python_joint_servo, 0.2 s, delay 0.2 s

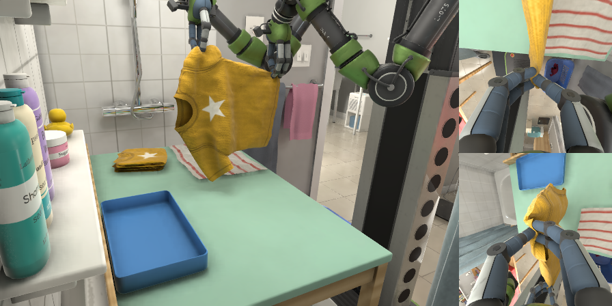R joints 12 26 105 80 -108 120, 583 -144 1207, 13 51 -85, 5 -86 -51, 0, tips 0 -8 145, 12 4 146, -12 4 146. L joints -48 15 123 26 -104 152, 349 -142 1139, 0 0 -100, 1 -100 0, 0, tips 0 4 145, 12 -7 146, -12 -7 146. Torso joints 744. Base. Camera 895 693 1238, -41 -85 -34, -91 42 3
right.servo_j([0.201, 0.461, 1.825, 1.396, -1.879, 2.090])
right.gripper.move(0.000)
right.move_thumb(0.000, -0.008, 0.145)
right.move_index(0.012, 0.004, 0.146)
right.move_middle(-0.012, 0.004, 0.146)
left.servo_j([-0.831, 0.269, 2.140, 0.460, -1.822, 2.659])
left.gripper.move(0.000)
left.move_thumb(0.000, 0.004, 0.145)
left.move_index(0.012, -0.007, 0.146)
left.move_middle(-0.012, -0.007, 0.146)
torso.move(0.744)
base.move(0.000, 0.000, 0.000)

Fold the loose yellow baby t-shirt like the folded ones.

right.servo_j([0.199, 0.462, 1.823, 1.394, -1.876, 2.090])
right.move_thumb(0.000, 0.023, 0.125)
right.move_index(0.012, -0.022, 0.132)
right.move_middle(-0.012, -0.019, 0.133)
left.servo_j([-0.832, 0.271, 2.139, 0.459, -1.822, 2.661])
left.move_thumb(0.000, -0.027, 0.124)
left.move_index(0.012, 0.018, 0.133)
left.move_middle(-0.012, 0.016, 0.133)
